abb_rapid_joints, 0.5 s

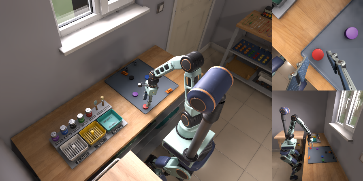R joints 22 15 12 130 7 32 -74, 399 -33 77, 8 11 -99, 85 -53 1, 58. Torso joints 309. Base. Camera -187 792 1364, 42 -50 -76, -74 -67 4
MoveAbsJ [21.8,15.2,12.4,130.4,7.4,31.5,-74.4], vmax, fine, tool0;
g_MoveTo 58.1;
Set_torso [308.9];
Set_base [0.0,0.0,0.0];

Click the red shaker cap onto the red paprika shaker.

MoveAbsJ [23.1,21.4,14.2,131.1,4.4,25.2,-72.1], vmax, fine, tool0;
Set_base [-0.1,0.0,0.0];
